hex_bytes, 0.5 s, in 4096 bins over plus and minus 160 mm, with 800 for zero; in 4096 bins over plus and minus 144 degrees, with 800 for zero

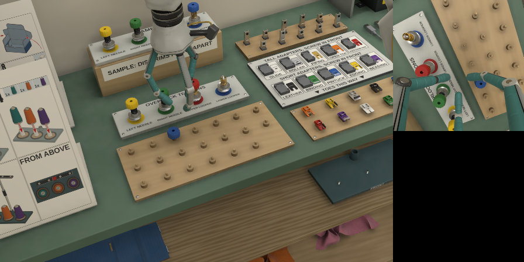R -94 666 778, 0 100 0, -55 0 -84, 37, tips 0 -25 199, 22 12 199, -22 13 200. Base. Camera 732, -6 70 71, 100 9 0

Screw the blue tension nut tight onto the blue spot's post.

820A428D67FE7FC5DBC98800800800800800800800800800800800800
